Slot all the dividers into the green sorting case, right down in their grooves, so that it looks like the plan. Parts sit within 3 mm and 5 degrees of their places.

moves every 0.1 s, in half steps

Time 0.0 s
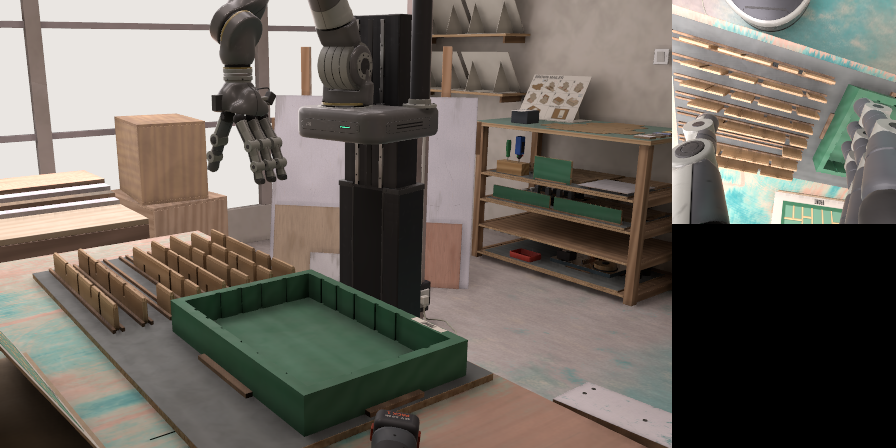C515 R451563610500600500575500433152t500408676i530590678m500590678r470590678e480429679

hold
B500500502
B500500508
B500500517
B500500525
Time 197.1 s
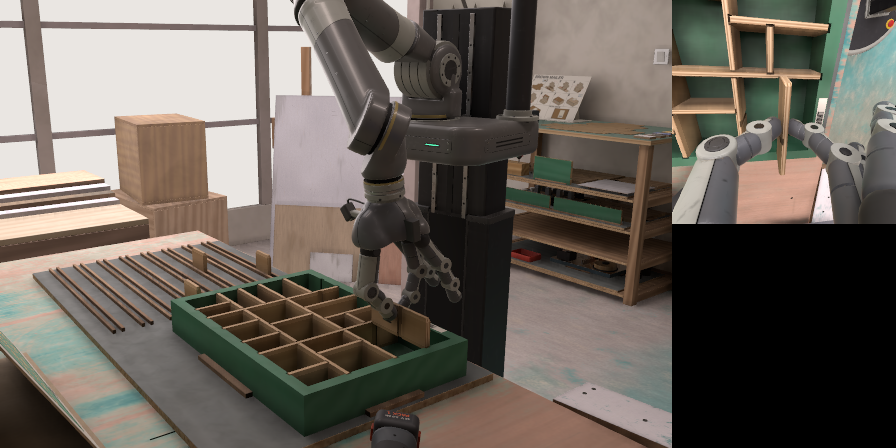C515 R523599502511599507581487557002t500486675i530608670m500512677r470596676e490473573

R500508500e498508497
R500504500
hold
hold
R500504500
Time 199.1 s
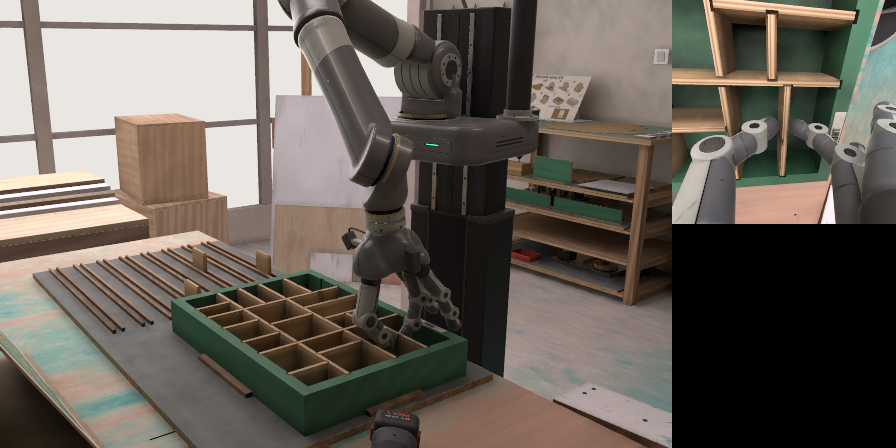C515 R523610502510599505581489558013t500481675i530610669m500517678r470598675e490479570

R500488500t500498500i500507494m500502500r500520487
R498472501r500519488
R495446504498504501500i500513489r500514490
R487434512500512500500t500499500i500514489m500501500r500509493
R468446524500530500500r500505495
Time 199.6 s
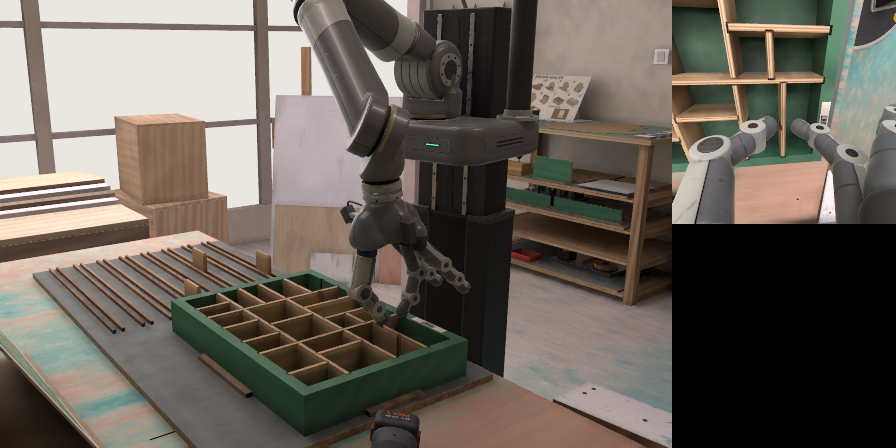C515 R521599504510599504585489552016t500479675i530619662m500519678r470622659e490471575

R451470538502548499500i500507494r500503497
R435488547502560499500i500504496r500502498e474472555
R429498552500566500500i500503497e474474558
R428500555500570500500
R428500555502570499500i500505496
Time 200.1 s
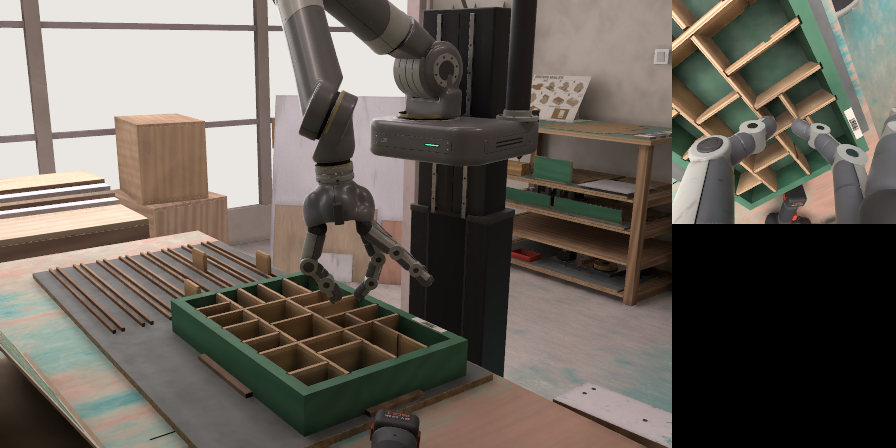C515 R503596517511599498599489494017t500479675i530622660m500519678r470624657e484462589

R427500556502570499500
R427500556502570499500i500503497
R428500555500570500500
R428500555501570502500
R427500556503570500500
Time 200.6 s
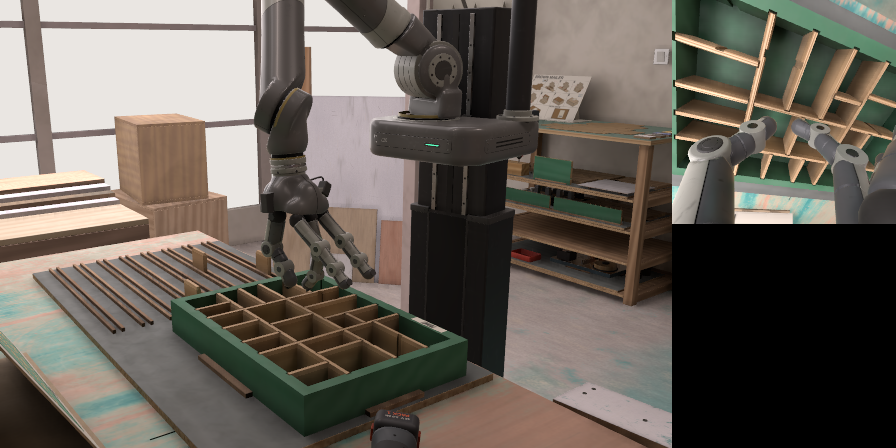C515 R482596531507599492573489432017t500479675i530625656m500519678r470624657e483454602

R428500555502570499500
R427500553500570500500
R428500555500570500500
R428498555500570500500
R428500555500570500500e501490522
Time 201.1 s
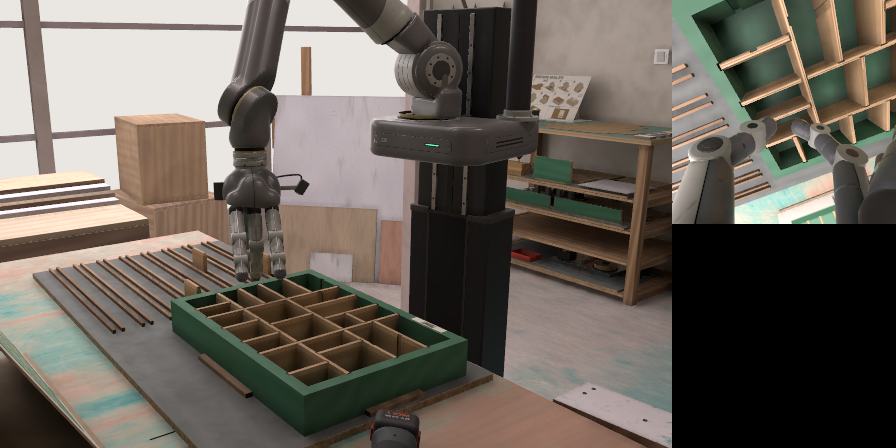C515 R462596546502599489513489402017t500479675i530625656m500519678r470624657e483450609

R428500555501570502500e501492517
R430500553501570502500e501494512
R429500552500570500500e500496507
R427500553500568500500
R427500553500568500500
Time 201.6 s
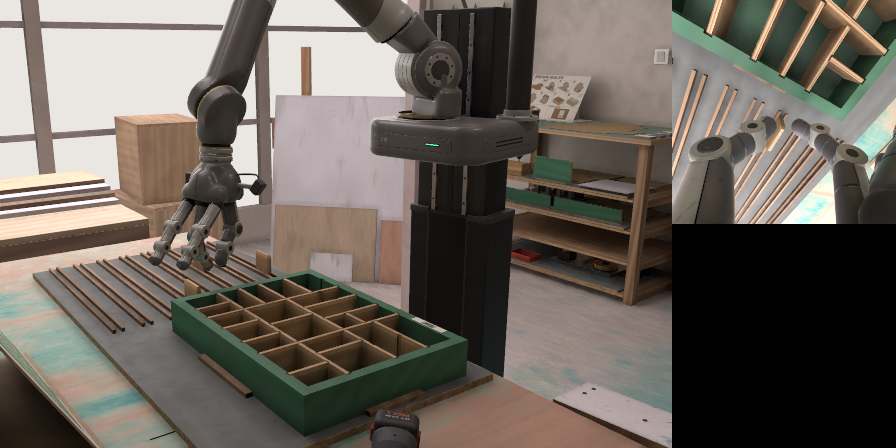C515 R442596561495599491449489415017t500479675i530625656m500519678r470624657e483448613

R433500551500566500500
R444506542501556502500
R457512530501540502500
R478518517501522502500
R490520507501510502500
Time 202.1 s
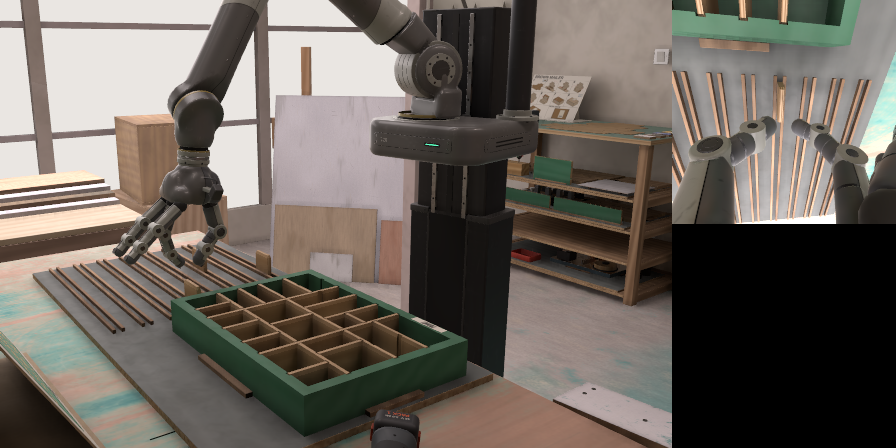C515 R430599569492599494419489442017t500479675i530625656m500519678r470624657e481451612

R498522501
R500520500
R500512500
hold
hold
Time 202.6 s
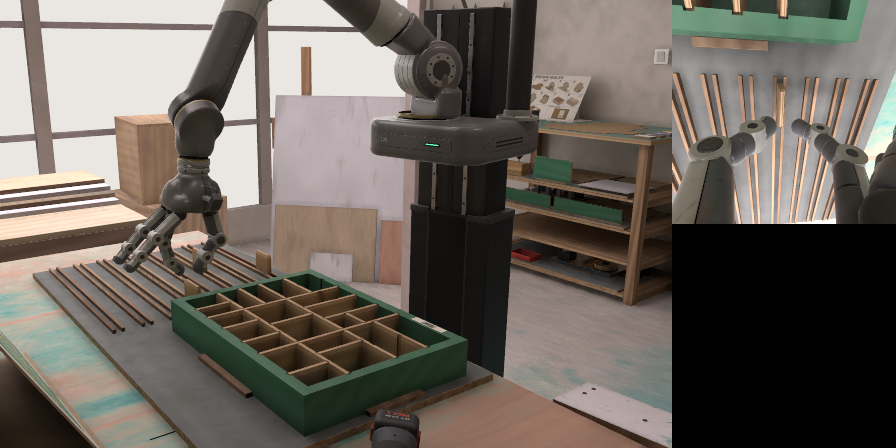C515 R430603569491599494419489442017t500479675i530625656m500519678r470624657e480453610

R500508500
R500520500
R502528499
R502530499t500499500
R500528500t500504499i500497502m500492498r500498502
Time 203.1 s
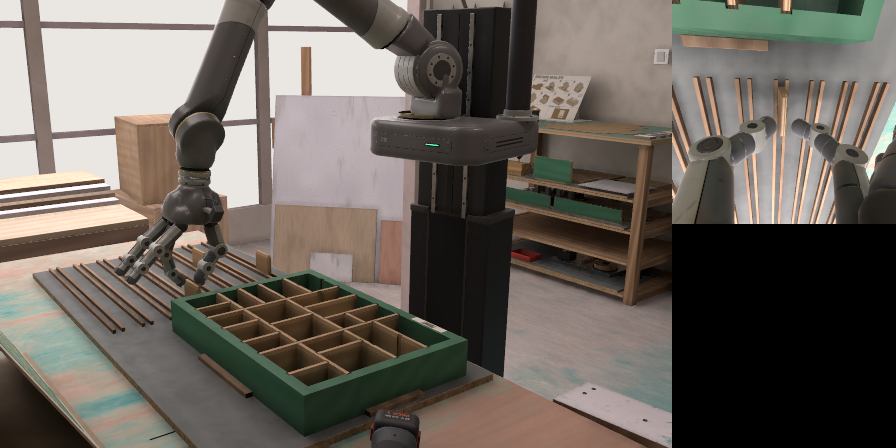C515 R430609569491599494419489442017t500479675i530625656m500519678r470624657e477457608

R500524500t500502500i500500501m500497500r500501500
R500516500t500504501m500496501
R501510502t500503501m500498501
R500504500t500504500m500496500
Rt500505500m500495500
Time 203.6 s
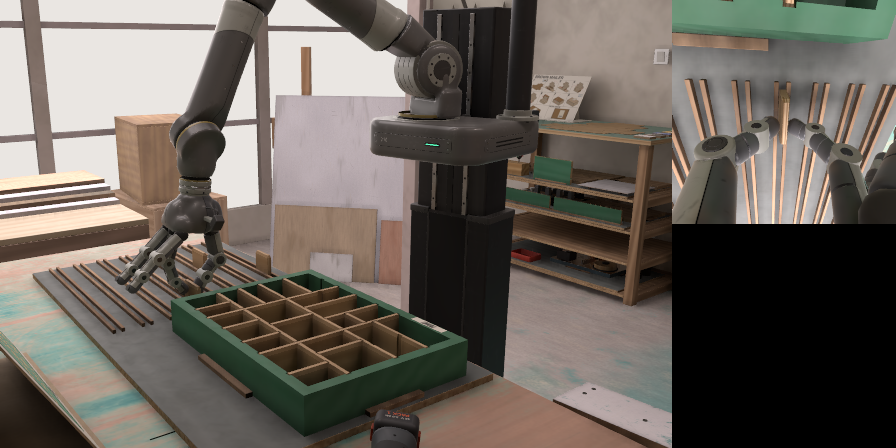C515 R430612569491599494419489442007t500483676i530625657m500513678r470624658e476460607

R500500500t500501500m500499500
Rt500510496i500497503m500484493r500499501
R500498500t500519490i500493506m500469482r500496504
R500488500t500526486i500493506m500460475r500492507
R500474500i500492506m500462476r500491507
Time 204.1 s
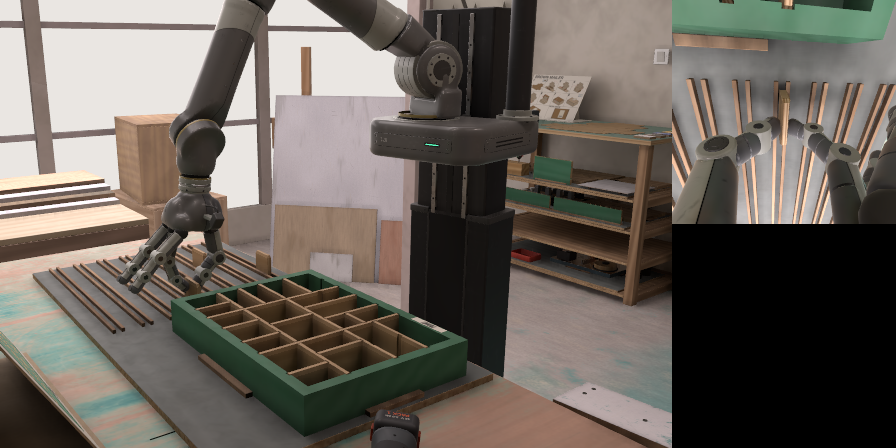C515 R430611569491599494419489442002t500486675i530618662m500511677r470618663e476459607

R500448500t500525487i500492506m500461476r500492506
R500424500i500492506r500492506
R506416495500502500500i500492505r500492505
R518426487499506498500i500492505r500493504
R539452468499518498500i500492505r500497502
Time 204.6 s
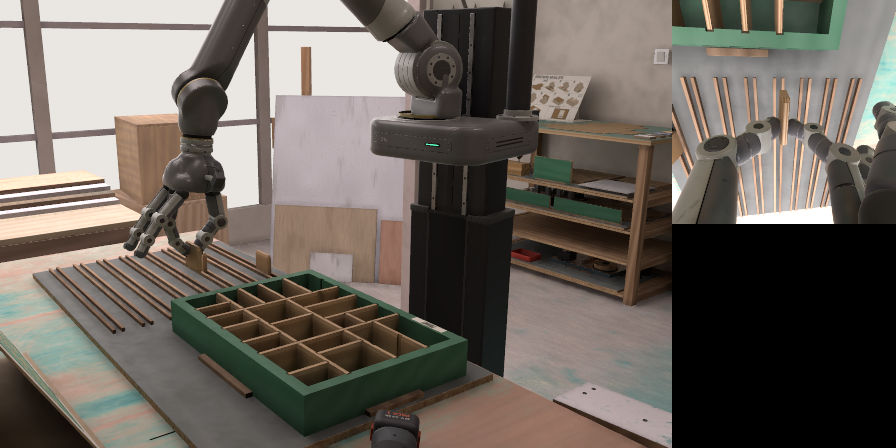C515 R432592567490599493417488446002t500486675i530607670m500511677r470606671e485447612

R561476448502532499500i500492505r500495503
R581492431503540500500i500492504r500494503e556482435
R593498421500546500500r500497502e561486428
R596500422500548500500i500496502r500497501e567490423
R598500420500546500500i500496501r500497501
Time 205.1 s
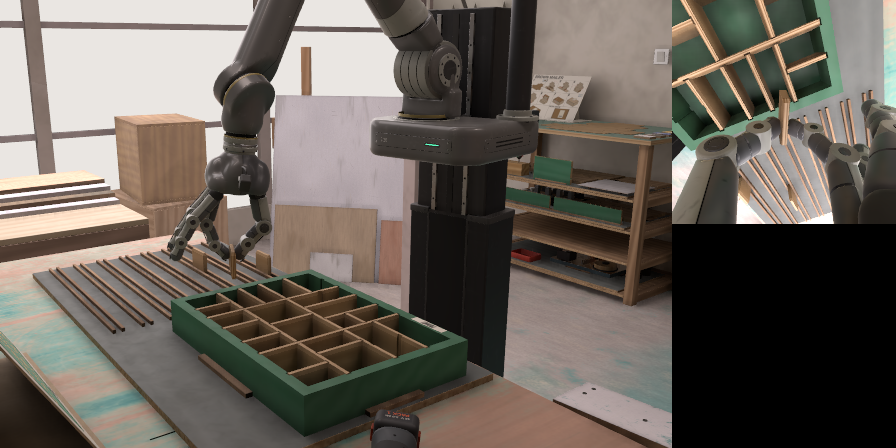C515 R456590548489599498402489483002t500486675i530597675m500511677r470601674e501442595

R597500419500546500500i500497501r500498501
R596500422501548502500r500497501
R596500422501548502500
R597500419500548500500
R597500419500548500500r500497501
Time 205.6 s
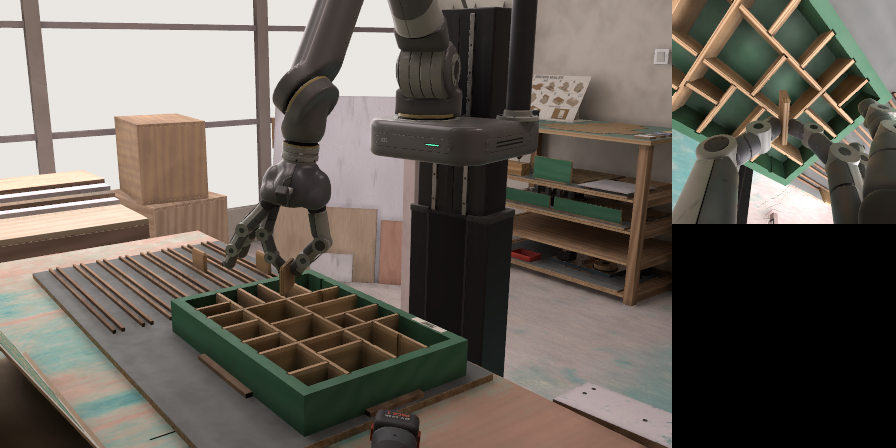C515 R483590526489599504405488529002t500486675i530595676m500511677r470597675e522443577

R596500422500546500500
R596500422500546500500
R596502422500546500500e558528458
R593500421500546500500e555530460
R590500424500546500500e557532462
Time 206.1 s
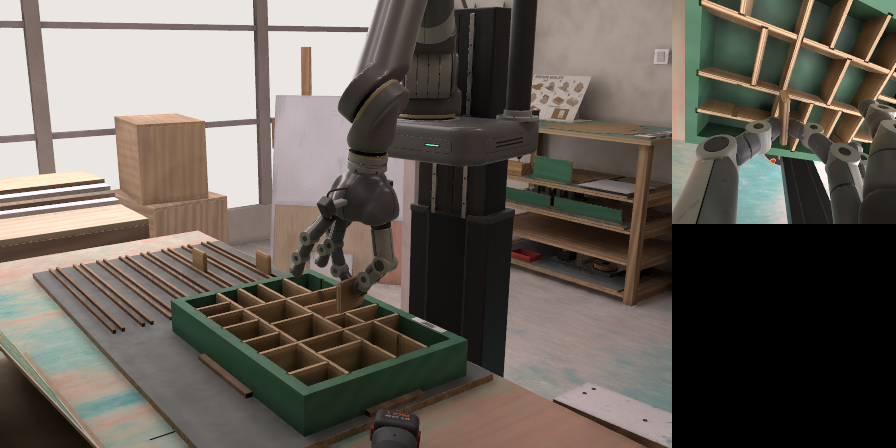C515 R510590505491599509427488568002t500486675i530595676m500511677r470595676e540450565

R577504436500538500500e547532466
R559508452500528500500e533530475
R534514472498516501500e518522484
R512518489498506501500e506514488
R503520498499502498500e500512490
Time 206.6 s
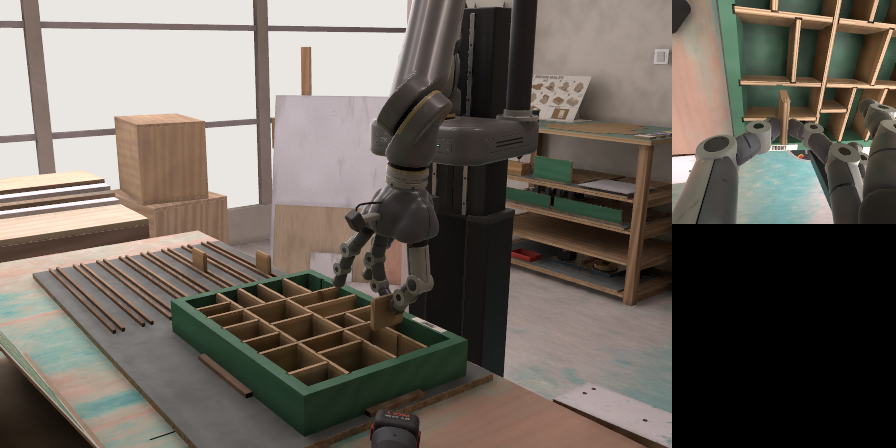C515 R522593496492599511442487580002t500486675i530595676m500511677r470595676e549457559

R499518498e498510494
R498510501e498506497
Re497500500
hold
R500500500
hold
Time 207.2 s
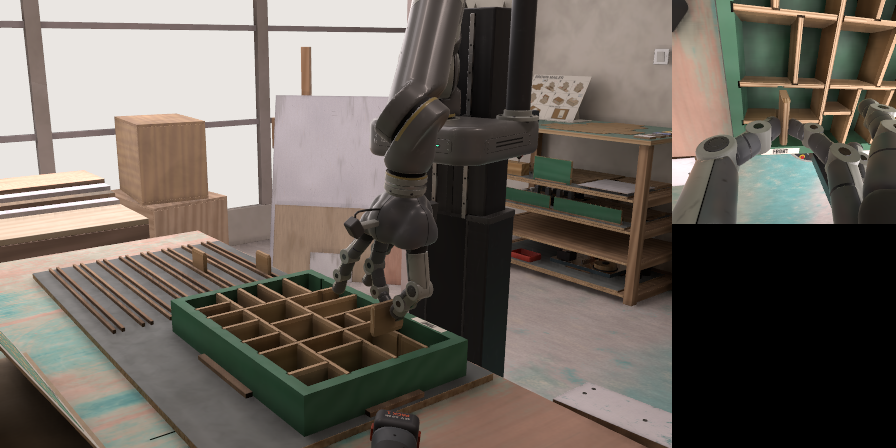C515 R521595496493599510442488580002t500486675i530595676m500511677r470595676e548459558

R500502500499500498500
R498504501496500498500
R497508500
R500510500
R500510500
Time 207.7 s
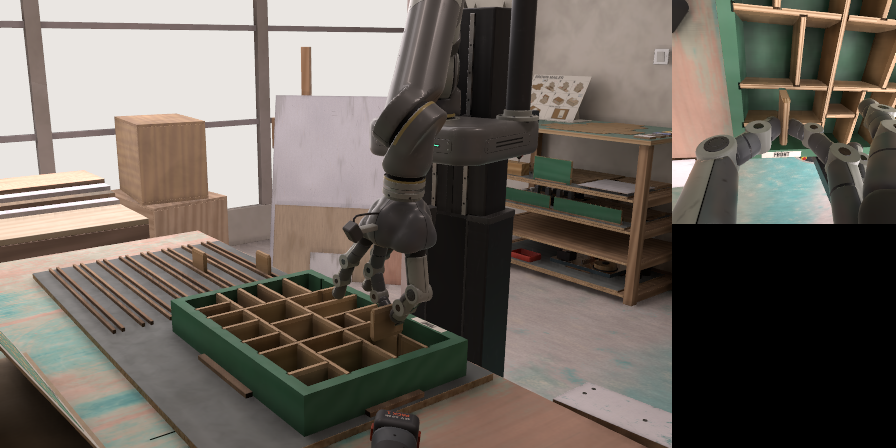C515 R521597496494599509442489581002t500486675i530595676m500511677r470595676e547459557

R500510500
R498510501
R500512500
R500510500
R501506502
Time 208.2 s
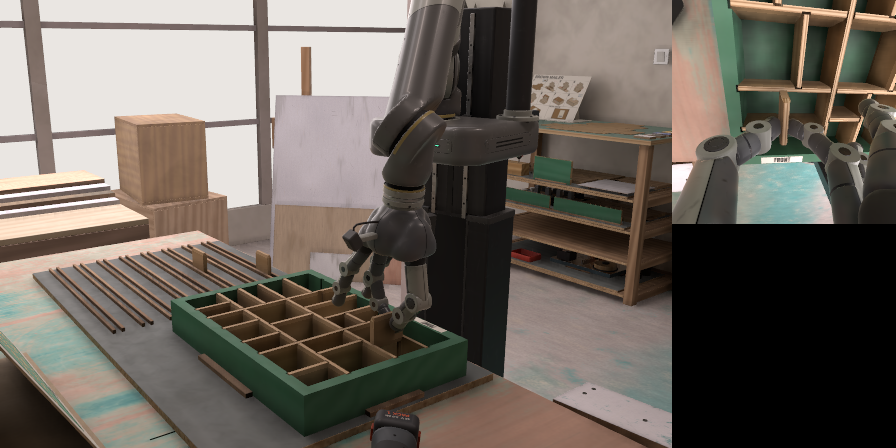C515 R521600496494599509442489581002t500486675i530595676m500511677r470595676e547461556

hold
hold
hold
R500506500
R500510500
R500516500
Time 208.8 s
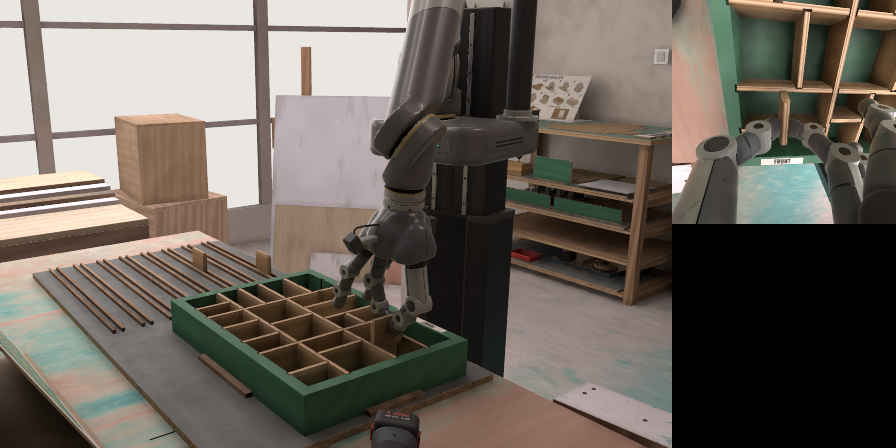C515 R522601496494599509442489581002t500486675i530595676m500511677r470595676e547462556

R499520498503500500500
R499524498506500505500
R502526499509500508500
R502526499512500509500
R502524499512500509500t500519491m500470483
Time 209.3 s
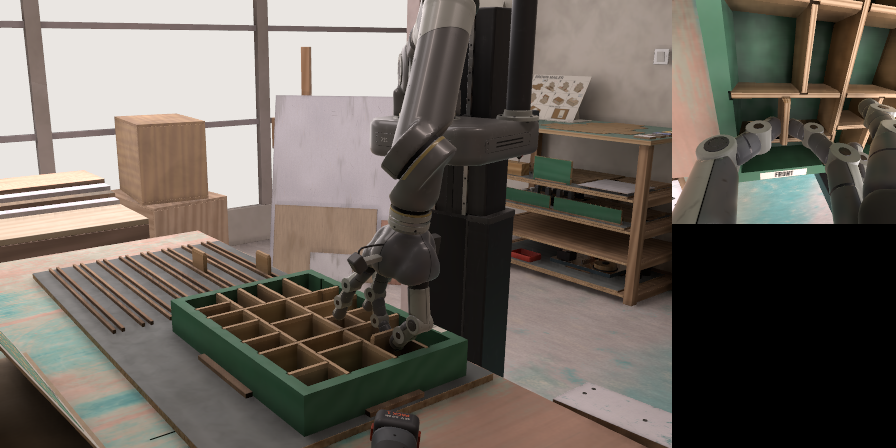C515 R522608496489598515442481580002t500486675i530595676m500511677r470595676e551469551

R500520500t500506498m500489496
R500514500t500499500m500501500
Rt500497500m500501499
Rt500496500m500502499
Rt500495500m500502499
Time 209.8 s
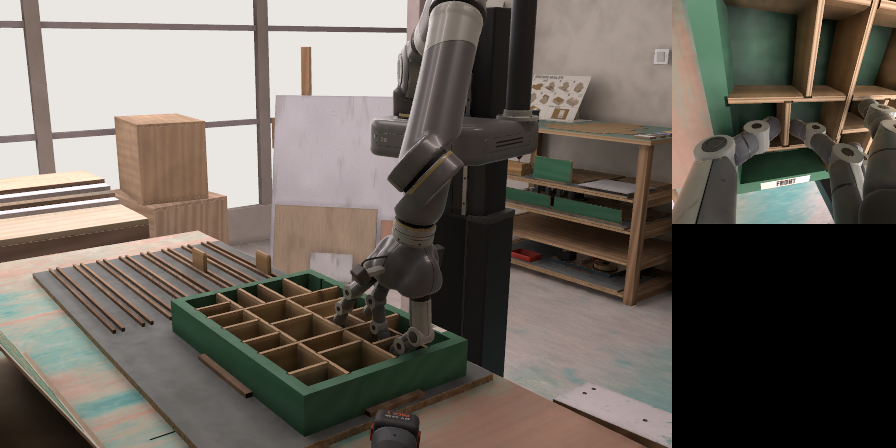C515 R522611496487598518443478579008t500483675i530595676m500514677r470595676e552473549

Rm500503500
R500498500t500498500m500502500
R500488500502500499500m500501500
R500474500
R496450505500498500500i500512494m500502500r500512494
